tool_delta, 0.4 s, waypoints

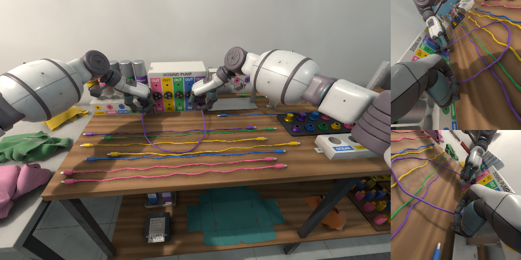R 25 413 681, -6 98 21, -100 -7 4, 0, tips 24 49 134, 28 67 135, 9 54 87. L -221 413 660, 2 97 23, -97 7 -21, 0, tips 24 -48 133, 28 -66 135, 9 -55 88. Base. Head -5 38. Camera 1249, 0 62 79, 100 0 0

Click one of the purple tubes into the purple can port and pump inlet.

R488500502508494494500t500504498i501496498m500500501 L489497503493500505500t501495498i501503498m500500500 B500500500 E500500
